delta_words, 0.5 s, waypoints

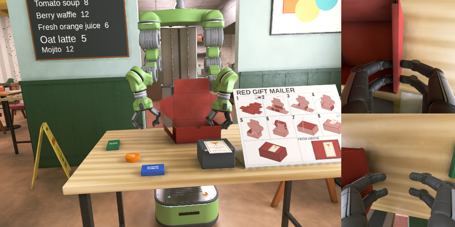R -121 293 1031, 16 99 2, -98 17 -9, 44, tips 18 -30 131, 18 30 131, -18 30 131, -18 -30 131. L 218 316 1030, -18 98 -2, 98 18 8, 5, tips 18 9 128, 18 -12 129, -18 -11 129, -18 10 129. Base. Camera 368, -1 22 98, 100 4 0

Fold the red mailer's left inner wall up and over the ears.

R right 83 up 4 away 8 tipright 1 close 14t500507499i500491497m500490497r500509497 L left 2 down 7 away 1 tipleft 1 close 5t500489494i500517490m500522484r500481487 B500500500
